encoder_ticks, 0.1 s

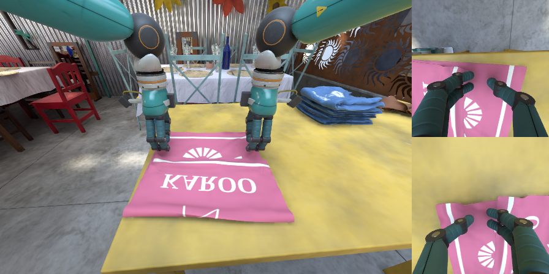R joints 89 42 -95 83 -85 67 58, 494 -124 834, -3 1 -100, -100 1 3, 22, tips 0 -20 145, 12 19 147, -12 19 147. L joints 88 39 -93 78 94 -70 -125, 501 115 828, -4 0 -100, 100 -2 -4, 23, tips 0 20 146, 12 -19 146, -12 -19 147. Torso joints 485. Base. Head 0 35. Camera 196 0 1059, 82 0 -57, 0 -100 0
3065,2530,972,2991,1081,2811,2708,22,0,-20,145,12,19,147,-12,19,147,3050,2493,995,2938,3122,1257,627,23,0,20,146,12,-19,146,-12,-19,147,485,0,0,2048,2048,2447

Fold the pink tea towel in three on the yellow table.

3078,2537,977,2998,1076,2813,2715,22,0,-20,145,12,19,147,-12,19,147,3062,2501,1001,2947,3115,1254,633,23,0,21,146,12,-19,146,-12,-19,147,485,0,0,2048,2048,2446
